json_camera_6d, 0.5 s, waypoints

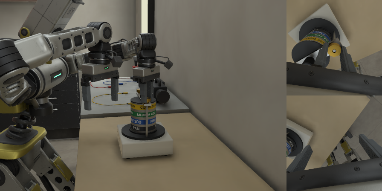R -128 18 885, 0 97 26, -57 21 -79, 110. L 13 11 1070, 0 97 25, -56 21 -80, 28. Base. Camera 1298, 0 -97 -26
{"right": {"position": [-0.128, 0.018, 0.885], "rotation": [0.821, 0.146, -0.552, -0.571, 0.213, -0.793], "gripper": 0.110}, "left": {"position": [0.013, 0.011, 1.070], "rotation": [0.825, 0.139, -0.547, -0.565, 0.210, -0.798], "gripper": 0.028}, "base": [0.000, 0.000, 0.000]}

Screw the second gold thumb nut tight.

{"right": {"position": [-0.128, 0.018, 0.886], "rotation": [0.823, 0.147, -0.549, -0.568, 0.214, -0.795], "gripper": 0.110}, "left": {"position": [0.013, 0.011, 1.070], "rotation": [0.620, 0.193, -0.761, -0.785, 0.158, -0.600], "gripper": 0.000}, "base": [0.000, 0.000, 0.000]}
